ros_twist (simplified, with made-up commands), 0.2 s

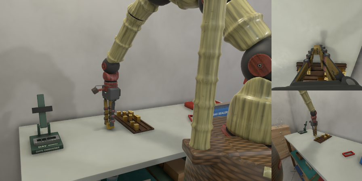R 582 377 843, 0 0 -100, 90 43 0, 19. Camera -480 420 1281, 96 -15 -25, -14 -99 3

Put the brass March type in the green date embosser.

twist: {linear: {x: -0.005, y: 0.006, z: 0.125}, angular: {x: 0.00, y: 0.00, z: 0.00}}
gripper: {position: 0.010}
